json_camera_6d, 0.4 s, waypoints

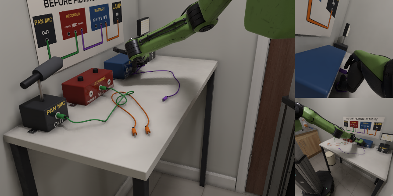R -49 -142 1275, -13 63 76, 37 -68 63, 12, tips 17 28 107, 18 66 108, 7 44 73, -10 40 65. Base. Camera 419, -2 -91 -41
{"arm": {"position": [-0.049, -0.142, 1.275], "rotation": [-0.919, -0.365, 0.148, 0.372, -0.681, 0.630], "gripper": 0.012, "thumb": [0.017, 0.028, 0.107], "index": [0.018, 0.066, 0.108], "middle": [0.007, 0.044, 0.073], "ring": [-0.010, 0.040, 0.065]}, "base": [0.000, 0.000, 0.000]}

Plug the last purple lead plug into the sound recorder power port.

{"arm": {"position": [-0.044, -0.163, 1.265], "rotation": [-0.917, -0.367, 0.156, 0.385, -0.717, 0.581], "gripper": 0.012, "thumb": [0.017, 0.028, 0.106], "index": [0.017, 0.065, 0.108], "middle": [0.007, 0.043, 0.075], "ring": [-0.010, 0.040, 0.066]}, "base": [0.000, 0.000, 0.001]}
